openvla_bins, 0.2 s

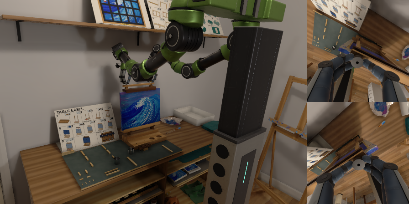R -22 -171 1619, 4 98 18, 99 -6 13, 19, tips 0 -18 145, 12 19 146, -12 18 146. L -195 -144 1489, 1 98 18, 52 -16 84, 19, tips 0 19 145, 12 -17 145, -12 -17 145. Base. Camera 773, 6 -95 -29

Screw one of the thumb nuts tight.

128 128 128 129 190 140 12 128 121 130 128 134 130 128 134 130 128 127 127 130 189 139 10 128 139 132 128 118 132 128 118 132 128 128 128
